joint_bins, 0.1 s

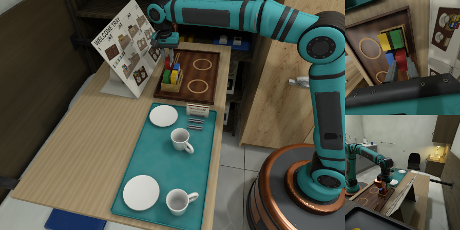R joints 14 20 77 -2 87 73, 819 -192 118, -8 -1 -100, 100 6 -8, 23. Camera 544 644 727, 20 -64 -74, -96 -27 -4

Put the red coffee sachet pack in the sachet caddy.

128 128 130 128 126 128 49
